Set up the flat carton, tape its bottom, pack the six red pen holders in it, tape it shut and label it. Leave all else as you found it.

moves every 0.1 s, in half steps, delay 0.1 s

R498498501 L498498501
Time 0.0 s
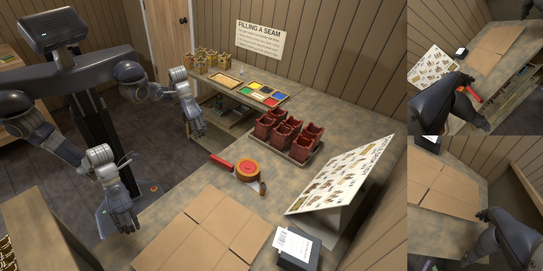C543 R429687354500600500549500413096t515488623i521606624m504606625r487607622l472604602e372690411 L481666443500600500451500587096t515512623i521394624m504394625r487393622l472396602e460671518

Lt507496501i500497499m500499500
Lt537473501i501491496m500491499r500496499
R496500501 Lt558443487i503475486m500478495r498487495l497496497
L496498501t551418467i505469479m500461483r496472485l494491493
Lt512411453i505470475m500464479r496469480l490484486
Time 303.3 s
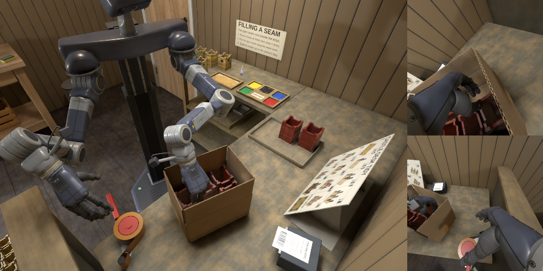C543 R421641346537586536550514415096t515488623i521606624m504607625r487607622l471605602e371652398 L482677364491599514446484583016t515468625i523438626m507438626r490459566l478461559e513636447

hold
L502500503500500500500
hold
hold
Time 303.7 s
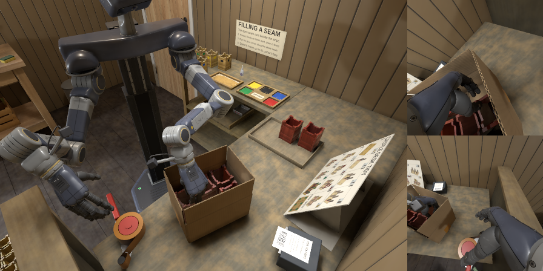C543 R421641346537586536550514415096t515488623i521606624m504607625r487607622l471605602e371652398 L482677364491599514446483583016t515468625i523438626m507438626r490459566l478461559e513636447

hold
hold
L502498503
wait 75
L502504503t500504500i500497500m499496500
L503510505
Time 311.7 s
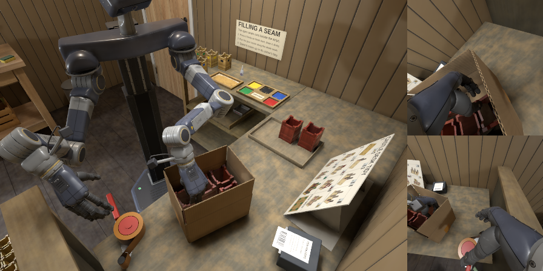C543 R421641346537586536550514415096t515488623i521606624m504607625r487607622l471605602e371652398 L482678364491599514447484583017t515469625i523437626m507437626r490459566l478461559e513636447

L505520507500498500500
L505526507
L505530504500498500500
L505532504
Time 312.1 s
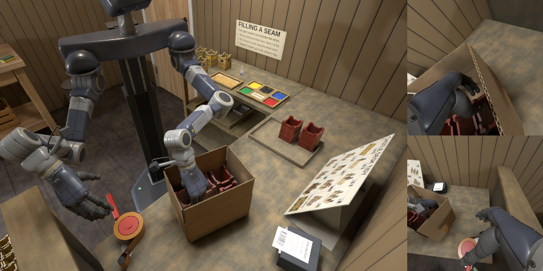C543 R421641346537586536550514415096t515488623i521606624m504607625r487607622l471605602e371652398 L483683365491599514445483582023t514472625i523435626m506434626r490459566l478461559e513639448

L502532503
L501528504
L501520504
L502512503
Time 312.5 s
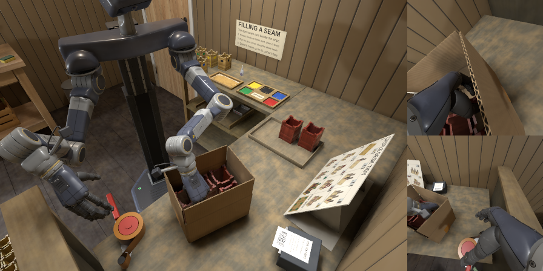C543 R421641346537586536550514415096t515488623i521606624m504607625r487607622l471605602e371652398 L483690365491599514445483582023t514472625i523435626m506434626r490459566l478461559e512642449

L501506502
L500502503
hold
hold
hold
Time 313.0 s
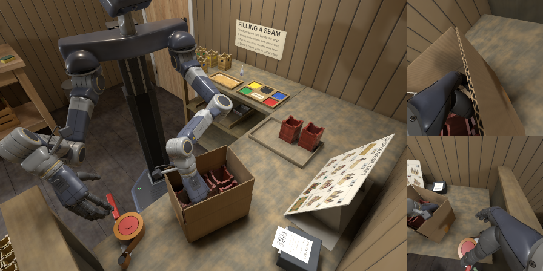C543 R421641346537586536550514415096t515488623i521606624m504607625r487607622l471605602e371652398 L483691365491599514445483582023t514472625i523435626m506434626r490459566l478461559e512643449

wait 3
Lt501492500i500507500m500506500
hold
Lt500492499i500507499m500506499
Lt500493499i500508499m500506499
Lt500494500i500502500m500505500
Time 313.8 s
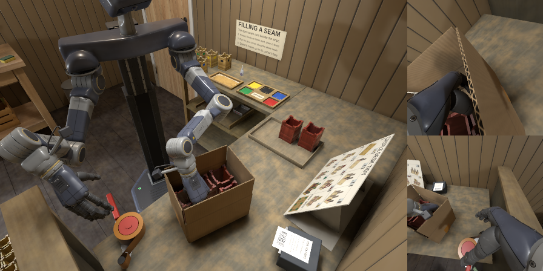C543 R421641346537586536550514415096t515488623i521606624m504607625r487607622l471605602e371652398 L483691365491599514445483582007t515464624i524442626m506441625r490459566l478461559e512643449

Lt500498500i500501500m500504500
Li500503499m501500500
Lt501491496i499508497m500503497r500500499l500500499
Lt502482493i498511496m500507496r500500497l501500497
Lt502478491i497512496m499509496
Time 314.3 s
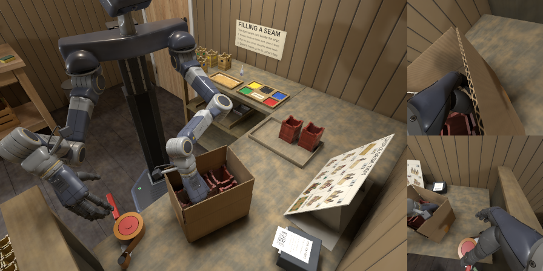C543 R421641346537586536550514415096t515488623i521606624m504607625r487607622l471605602e371652398 L483691365491599514445483582004t515463624i524444626m506443625r490459565l478461559e512643449

Lm499509496r500500497
Lr500500497l501500498
Ll500500498
Lt503479491r500500497l500500498
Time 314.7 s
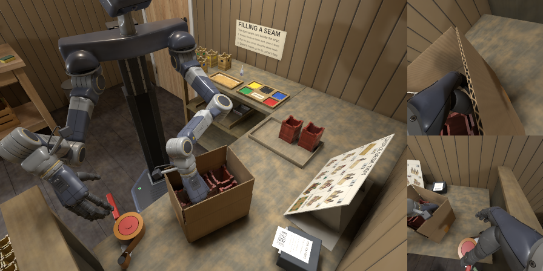C543 R421641346537586536550514415096t515488623i521606624m504607625r487607622l471605602e371652398 L483691365491599514445483582003t514462624i523445626m506444625r490460561l479460556e512643449

Lr500500497l500500498
hold
Lr500499497l500499498
hold
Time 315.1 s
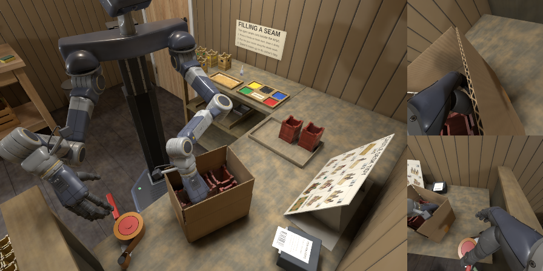C543 R421641346537586536550514415096t515488623i521606624m504607625r487607622l471605602e371652398 L483691365491599514445483582003t514462624i523445626m506444625r491460558l479460553e512643449

hold
Lr499499499l500499499
hold
L500494503
L499490506500502500500r500498499l500499499
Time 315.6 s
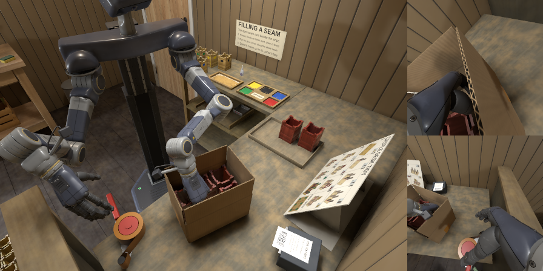C543 R421641346537586536550514415096t515488623i521606624m504607625r487607622l471605602e371652398 L483690365491599514445483582003t514462624i523445626m506444625r490458556l478459551e512643449

L494488509500506500500e506492501
L491490511500510500500e508492501
L488492514498514501500
L486496515500516500500
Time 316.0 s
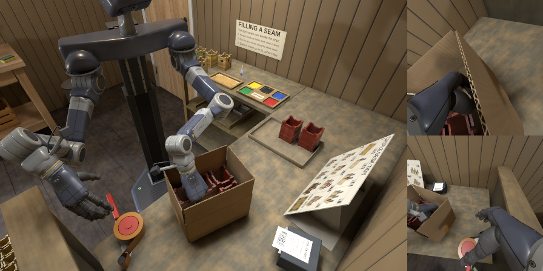C543 R421641346537586536550514415096t515488623i521606624m504607625r487607622l471605602e371652398 L481689367492599514451484586003t514462624i523445626m506444625r490457556l478458551e514642450

L489502512501512502500
L491506509501508502500
L495506506
L496504505500502500500
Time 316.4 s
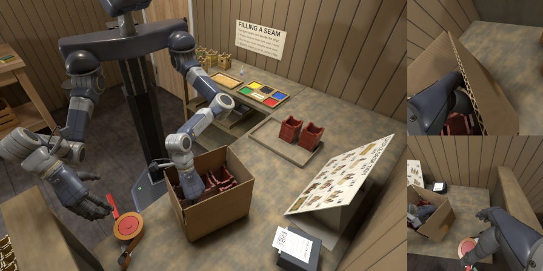C543 R421641346537586536550514415096t515488623i521606624m504607625r487607622l471605602e371652398 L479690368492599515457483589003t514462624i523445626m506444624r490457556l478458551e515643451

L501502504500502500500
hold
L500498503
hold
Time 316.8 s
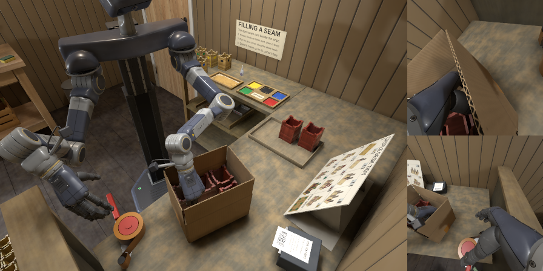C543 R421641346537586536550514415096t515488623i521606624m504607625r487607622l471605602e371652398 L479691368493599515458483589003t514462624i523445626m506444625r490457556l478458551e515644451

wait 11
Lt504480492i498511495
hold
hold
hold
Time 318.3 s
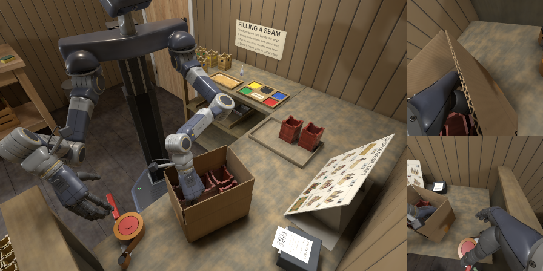C543 R421641346537586536550514415096t515488623i521606624m504607625r487607622l471605602e371652398 L479690368493599515458483589003t515462624i524445625m506444624r490457556l478458551e515644451

hold
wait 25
Lm500507497
Lt501490497i499505498m500504498
Lt500501500i500499500m499500500
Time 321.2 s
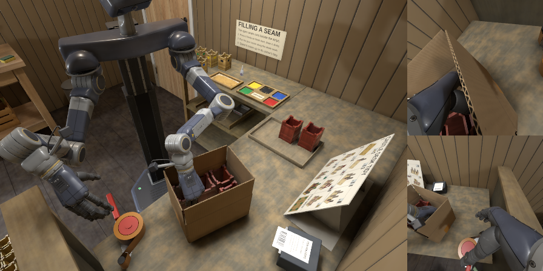C543 R421641346537586536550514415096t515488623i521606624m504607625r487607622l471605602e371652398 L479691368493599515458483589003t515462624i524445625m506444625r490457556l478458551e515644451

Lt500502500i500498500m500498500
Lt500502500i500497500m500497500
Lt500503500i500496500m500496500
Lt500504500i500495500m500496500r500502502l500501502
